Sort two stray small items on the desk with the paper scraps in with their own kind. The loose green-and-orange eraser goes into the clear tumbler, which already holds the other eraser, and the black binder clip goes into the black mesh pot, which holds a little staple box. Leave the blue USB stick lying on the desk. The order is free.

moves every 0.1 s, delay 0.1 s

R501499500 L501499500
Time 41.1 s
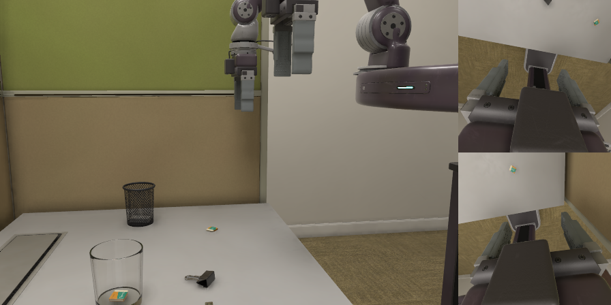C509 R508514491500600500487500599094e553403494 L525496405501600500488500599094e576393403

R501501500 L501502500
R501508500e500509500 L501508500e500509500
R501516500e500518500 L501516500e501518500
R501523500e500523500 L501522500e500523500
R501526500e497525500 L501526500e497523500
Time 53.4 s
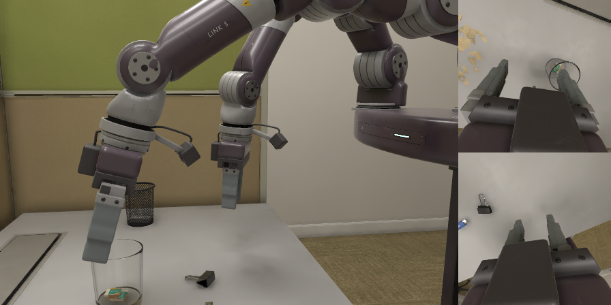C509 R499561437493600504521498598044e541450460 L456552369473596495478499598094e533465386

R475520455499508504497
R476521458499508503497
R478520463499507503500
R484516473499505503500
R490510483499503502500
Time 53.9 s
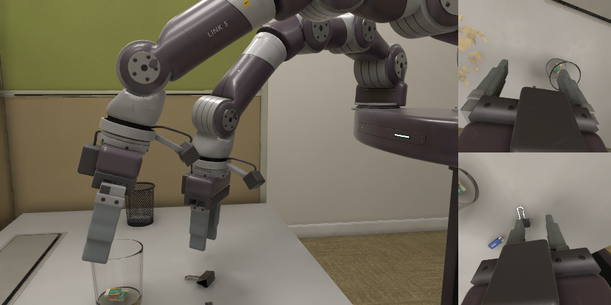C509 R486572414489599506535498594041e537474447 L456552369473596495478499598094e533465386

R495504492
R498501498
R500499501499500501500
hold
hold
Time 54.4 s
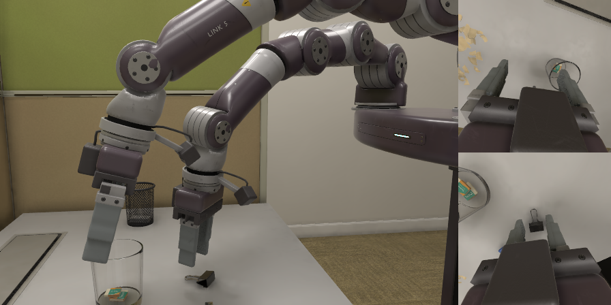C509 R483575409488599505538500593041e536482445 L456552369473596495478499598094e533465386

hold
hold
R501499502
R500499503 L501499502
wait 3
R500505500
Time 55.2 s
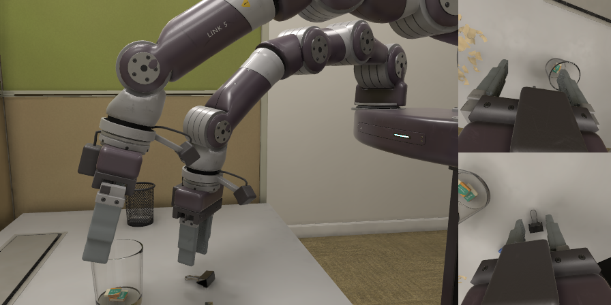C509 R483575410487599505538500593041e536482445 L456552370473596495478499598094e533465386

R498511500
R498516501
R499516501500500501500
R500514501
R500509501500500501485
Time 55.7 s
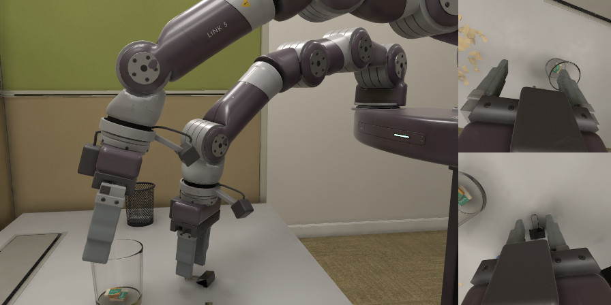C509 R482582410487599506538500593041e535489445 L456552370473596495478499598094e533465386

R500506501
R500503501
R501501501
hold
hold
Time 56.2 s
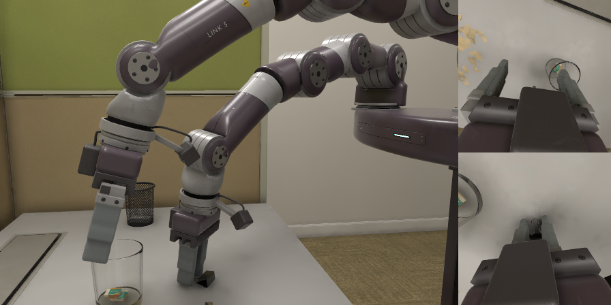C509 R481585410487599506538500593026e536493445 L456552370473596495478499598094e533465386

R501499501500500500474
hold
hold
hold
R501498502
R500492504
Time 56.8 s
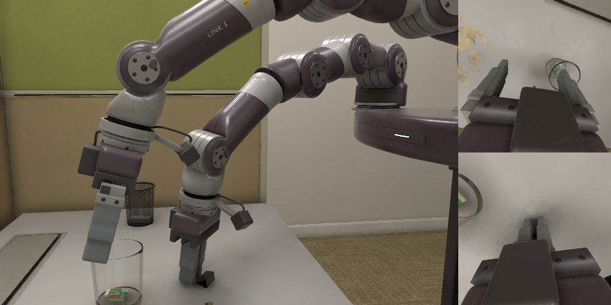C509 R481585409487599506538500593013e536494445 L456552369473596495478499598094e533465386

R498484508
R493475518500500502500
R488468528501500503500
R483467535502500504500
R480470540503500505500
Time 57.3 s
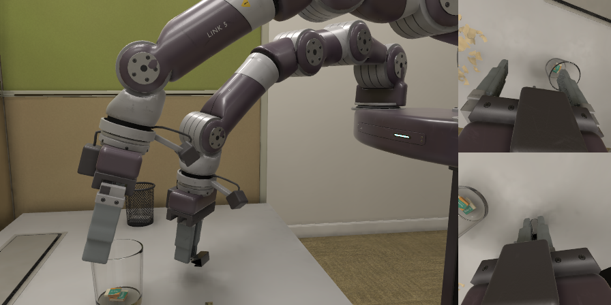C509 R478576416484599506538501593013e534481449 L456552369473596495478499598094e533465386

R479473543503500505500
R478475545503500506500
R477478546503500506500
R476481547503500505500
R476482548503500505500
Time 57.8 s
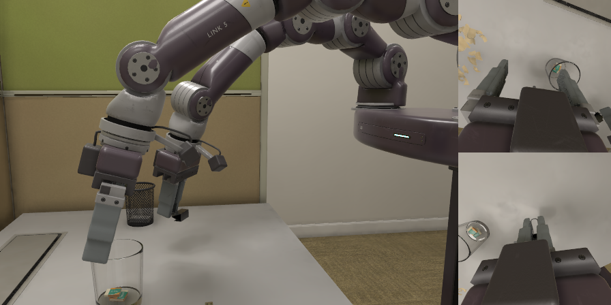C509 R466562438474596510537501593013e531466460 L456552370473596495478499598094e533465386

R476484547503500506500
R476486547502500506500
R476487547502500506500
R476489548503500506500
R476490548503499506500
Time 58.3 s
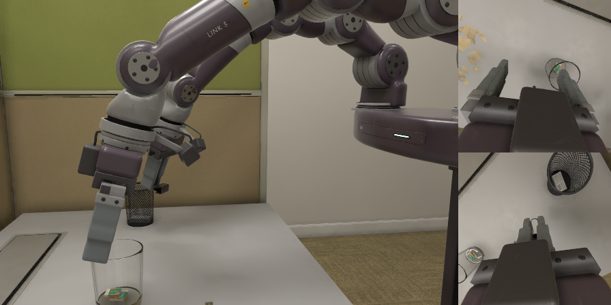C509 R453555463465593513537501593013e528460473 L456552370473596495478499598094e533465386

R477493545502499505500
R479496540502500505500
R485499530502500504500
R491499519501500503500
R496499509
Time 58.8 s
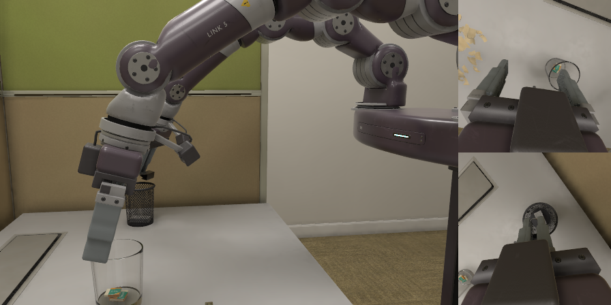C509 R441552485457589516536500593013e524462484 L456552370473596495478499598094e533465386

hold
hold
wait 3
R502499499
hold
hold
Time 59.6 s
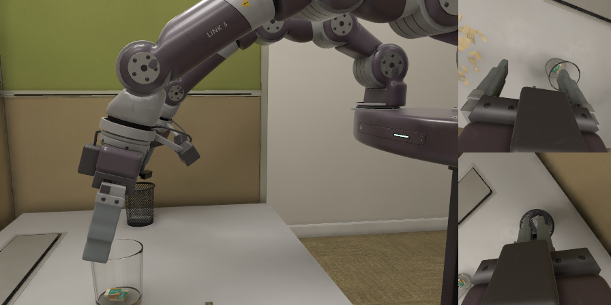C509 R440552487456588517536500593013e524463486 L456552370473596495478499598094e533465386

R501499500
hold
R501500500
R500504501501500500500
R498511501
R499520501
R500527501
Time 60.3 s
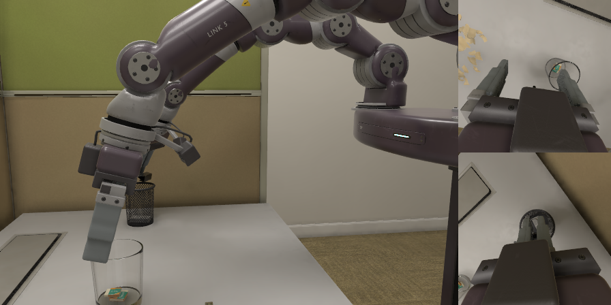C509 R439555487456588517536499593013e523465485 L456552370473596495478499598094e533465386

R501529501
R501526500
R501519500
R502512500500500501510
R501504500500500501505
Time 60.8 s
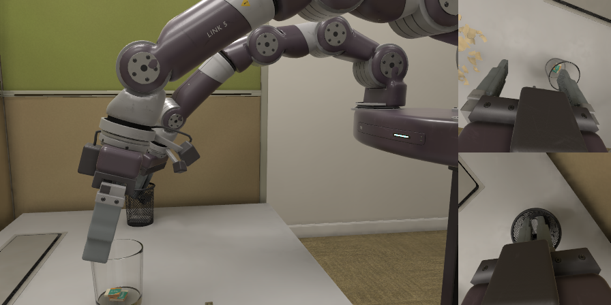C509 R439569487456588518536499593013e521476485 L456552370473596495478499598094e533465386

R501500500500500500500
hold
hold
hold
hold
R502492500
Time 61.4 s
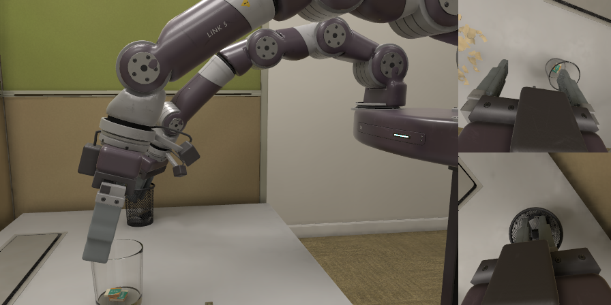C509 R439570487456588518536499593018e520477485 L456552370473596495478499598094e533465386

R502484500
R501474500
R501468501
R503466501
R507469501500500500540
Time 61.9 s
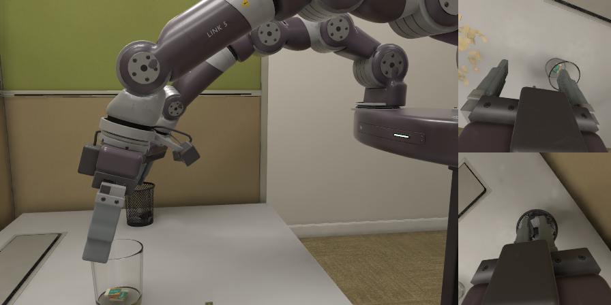C509 R439559487456588518536499593018e522469485 L456552370473596495478499598094e533465386

R518475501500500500540
R531482502500500500540
R539487503500500500536
R539492503
R531495503
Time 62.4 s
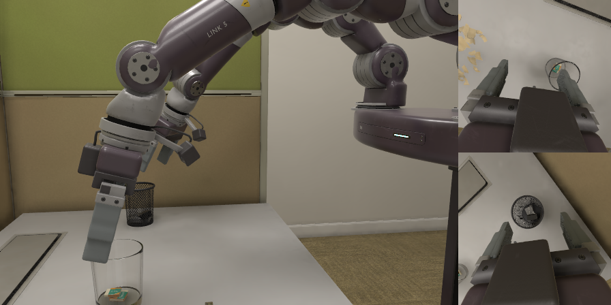C509 R452548488455588517536500593094e530453486 L456552370473596495478499598094e533465386

R521497502
R510499501
R504500500
hold
hold
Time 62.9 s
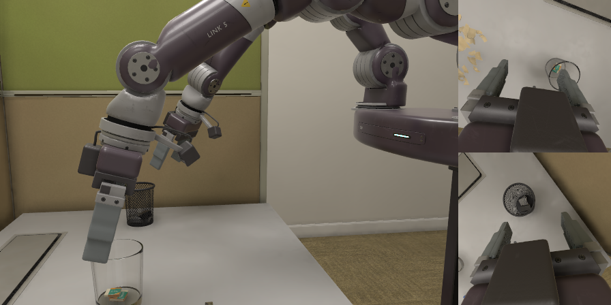C509 R459547489456588517536500593094e536448486 L456552370473596495478499598094e533466386

hold
hold
hold
hold
hold
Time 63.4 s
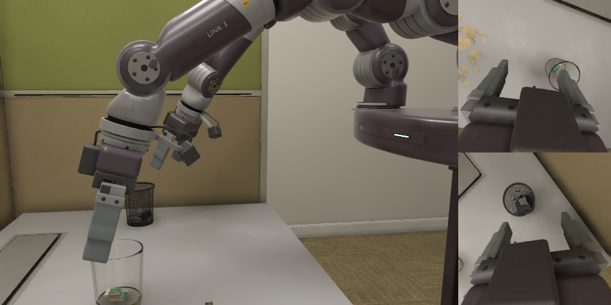C509 R459547489456588518536499593094e536448486 L456552370473596495478499598094e533465386

hold
hold
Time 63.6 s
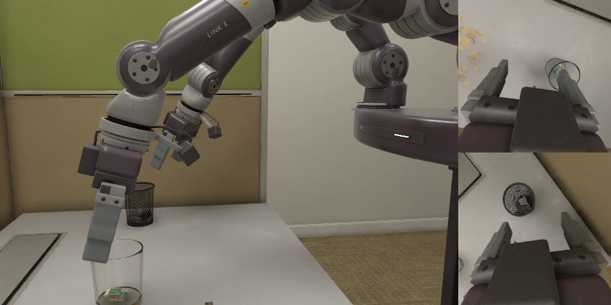C509 R459547489456588518536499593094e536448486 L456552370473596495478499598094e533465386

hold
hold
hold
hold
hold
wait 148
done
